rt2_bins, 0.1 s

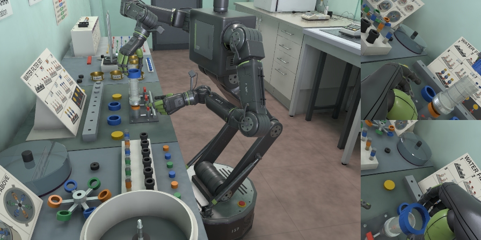R 411 -42 1004, 1 0 -100, 94 34 1, 52, tips 15 12 124, 21 80 126, 4 78 125, -12 72 121, -27 83 109. L 354 26 879, 62 -75 -22, -77 -64 0, 45, tips 15 -6 125, 15 -88 125, 6 -43 75, -10 -40 66, -21 -39 60. Base. Camera 747 1131 1409, -38 -80 -47, -90 43 1

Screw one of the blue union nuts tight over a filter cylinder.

0 129 129 128 128 128 146 156 128 128 128 128 128 128 128 128 128 128 128 128 128 128 128 128 128 128 128 128 128 134 128 128 128 128 128 128 128 128 128 128 128 128 128 128 128 128 128 128
